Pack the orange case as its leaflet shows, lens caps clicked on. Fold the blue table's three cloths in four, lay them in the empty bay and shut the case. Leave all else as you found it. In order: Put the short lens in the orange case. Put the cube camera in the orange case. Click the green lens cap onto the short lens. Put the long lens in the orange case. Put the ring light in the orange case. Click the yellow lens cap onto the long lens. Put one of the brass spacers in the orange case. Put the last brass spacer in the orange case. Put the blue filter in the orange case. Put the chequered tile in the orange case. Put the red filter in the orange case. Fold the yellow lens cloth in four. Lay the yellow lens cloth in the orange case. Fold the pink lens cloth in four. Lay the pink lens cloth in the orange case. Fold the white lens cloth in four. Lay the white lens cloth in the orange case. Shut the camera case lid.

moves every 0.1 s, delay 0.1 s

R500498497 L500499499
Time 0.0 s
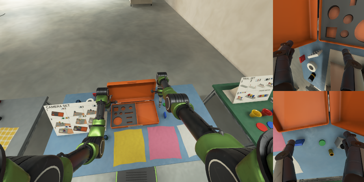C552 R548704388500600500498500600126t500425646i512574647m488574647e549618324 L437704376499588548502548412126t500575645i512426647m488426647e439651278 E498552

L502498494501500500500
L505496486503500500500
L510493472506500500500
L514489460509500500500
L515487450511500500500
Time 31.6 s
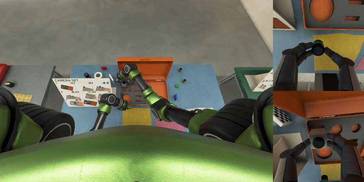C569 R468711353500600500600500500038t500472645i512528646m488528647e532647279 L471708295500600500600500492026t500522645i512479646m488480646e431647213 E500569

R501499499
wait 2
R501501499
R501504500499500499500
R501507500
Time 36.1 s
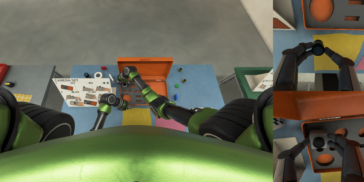C569 R468721353502600498600498500051t500466645i512534647m488534647e530646283 L471708295500600500600500492026t500522645i512479646m488480646e431647213 E500569

hold
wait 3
R501487499
R501475499
R501465499
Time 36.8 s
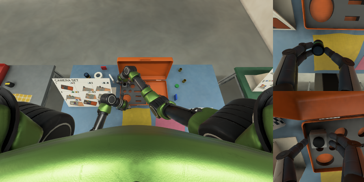C569 R468718353502600498600498500055t500463645i512536647m488536647e530646282 L471708295500600500600500492026t500522645i512479646m488480646e431647213 E500569

R501463499
R501472499
hold
hold
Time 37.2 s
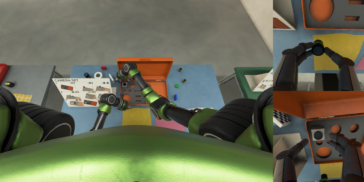C569 R468709353502600499600498500055t500463645i512536647m488536647e531647281 L471708295500600500600500492026t500522645i512479646m488480646e431647213 E500569

hold
R500498499
hold
R502499498
R511499496
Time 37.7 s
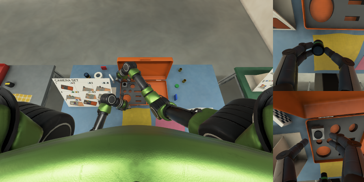C569 R468709353502600498600498500055t500463645i512536647m488536647e531646281 L471708295500600500600500492026t500522645i512479646m488480646e431647213 E500569

R523498493
R540497489
R553496486
R564497484
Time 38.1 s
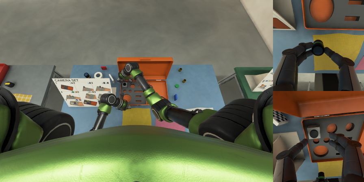C569 R474708352502600498600498500055t500463645i512536647m488536647e534648278 L471708295500600500600500492026t500522645i512479646m488480646e431647213 E500569

R568497484500501500500
R570498487500502500500
R570500490500503500500
R570501493500503500500
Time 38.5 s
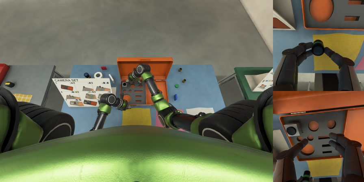C569 R494707347501600499600499499055t500463645i512536647m488536647e543652268 L471708295500600500600500492026t500522645i512479646m488480646e431647213 E500569

R570502494500504500500
R570502495500504500500
R570502495500504500500 L501499500
R571502496500504500500 L505500507
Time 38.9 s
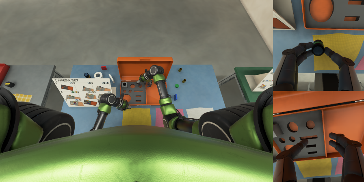C569 R515708346500600499600500495055t500463645i512536647m488536647e549654261 L471708295500600500600500492026t500522645i512479646m488480646e431647213 E500569

R570502496501504499500 L511500516
R570502496501504499500 L518501530
R570503497501504499500 L525501542
R571503498500504500500 L529501550
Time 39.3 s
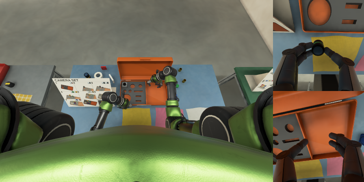C569 R537709345500600500600500491055t500463645i512536647m488536647e551654257 L473708299500600500600500492026t500522645i512479646m488480646e431649218 E500569

R571504499500504500500 L531500553
R570505501500505500500 L532500554
R569508503500505499500t500499501i500501500m500501500 L532501554
R568511508500505499500 L532501554
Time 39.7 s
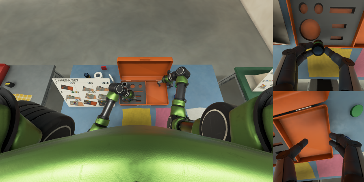C569 R559710344499600500599501487055t500463645i512536647m488536647e554654259 L482709315500600499600500493026t500522645i512479646m488480646e435653235 E500569

R567514513500505499500t500498500i500502500m500502500 L532502554
R564517519500506499500t500499500 L532503554
R560520523500506499500t500499500 L532505553
R551518522500506499500 L531506552
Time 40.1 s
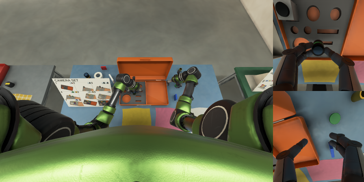C569 R580714348499600500598501481059t500461645i512537647m488537647e560652267 L492710332499600499600500492026t500522645i512479646m488480646e442654254 E500569

R540515518 L530507549
R525509510 L524510540
L517512528
L509512517
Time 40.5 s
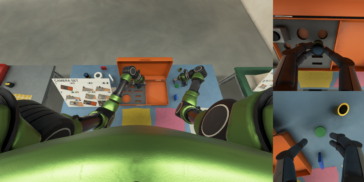C569 R594720354499600500597501476059t500461646i512538647m488537647e567649276 L502712347499600499600501492026t500522645i512479646m488480646e449652270 E500569

L505510509
hold
L500503501
hold
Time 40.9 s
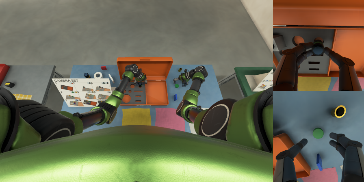C569 R595720354500600500597500476059t500461646i512538647m488537647e568648277 L504716352500600499600500492026t500522645i512479646m488480646e452650275 E500569

hold
hold
L499499499
hold
hold
R498499499
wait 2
R498498499 L499501499
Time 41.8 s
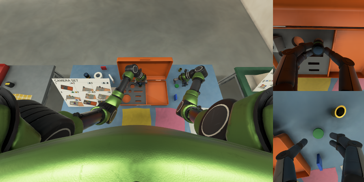C569 R595720354500600500597500476059t500461646i512538647m488537647e568648277 L505716352500600500600500492026t500522645i512479646m488480646e452650275 E500569

L500503499
L500505499501500501500
L501507499
L500507499
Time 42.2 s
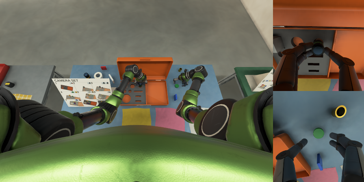C569 R595720354500600500597500476059t500461646i512538647m488537647e568648277 L505718352499600500600501492026t500522645i512479646m488480646e452650275 E500569

L500506499500500501500
L499505499
L499505498
L499505498
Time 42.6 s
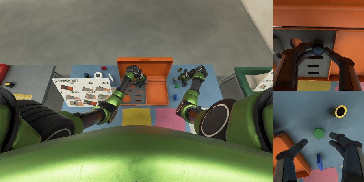C569 R595720354500600500597500476059t500461646i512538647m488537647e568648277 L505720352498600500600502492026t500522645i512479646m488480646e452650276 E500569

L499505499
L499504499
L499503499
hold
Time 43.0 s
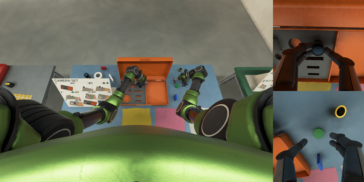C569 R595720354500600500597500476059t500461646i512538647m488537647e568648277 L505722352498600500600502492026t500522645i512479646m488480646e453650276 E500569

hold
hold
L499501499
L499504499
L499505499
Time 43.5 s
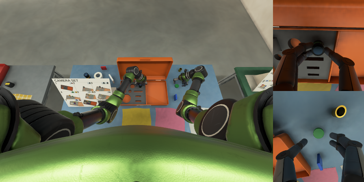C569 R595720354500600500597500476059t500461646i512538647m488537647e568648277 L505722352498600500600502492026t500522645i512479646m488480646e453650276 E500569

L500506499
hold
hold
hold
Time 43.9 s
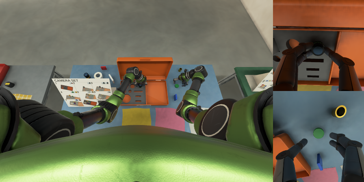C569 R595720354500600500597500476059t500461646i512538647m488537647e568648277 L505724352498600500600502492026t500522645i512479646m488480646e453649277 E500569

hold
Lt500494499i500506499m500504499
Lt500499500i500501500m500501500
Lt500501500i500498500m500498500
Lt500503500i500497500m500497500
Lt500504500i500496500m500496500
Lt500508500i500493500m500492500
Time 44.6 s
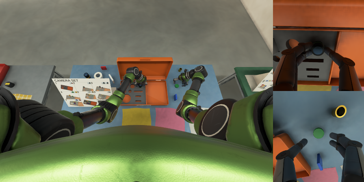C569 R595720354500600500597500476059t500461646i512538647m488537647e568648277 L505724352498600500600502492030t500524646i512476647m488478646e453649277 E500569

hold
hold
hold
Lm500499500
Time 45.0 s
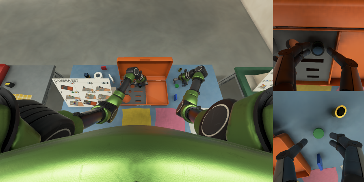C569 R595720354500600500597500476059t500461646i512538647m488537647e568648277 L505724352498600500600502492045t500532646i512470647m488470646e453649277 E500569

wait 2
L499494499
L498486499
L496473498500501500500
L494462496500502500500
